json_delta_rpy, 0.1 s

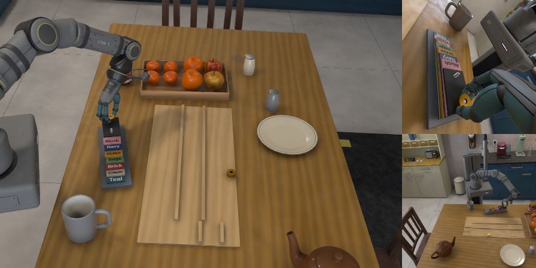R 387 263 69, 0 0 -100, -77 -64 1, 19, tips 12 23 104, 20 54 106, 5 55 105. Base. Camera 292 -963 1027, 23 73 -64, 96 -26 5

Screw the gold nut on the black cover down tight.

{"arm": {"grip": 0.07, "thumb": {"thumb_x": -1.2, "thumb_y": -13.8, "thumb_z": 5.0}, "index": {"index_x": 0.5, "index_y": 5.3, "index_z": 2.0}, "middle": {"middle_x": 0.1, "middle_y": 6.7, "middle_z": 3.5}}}
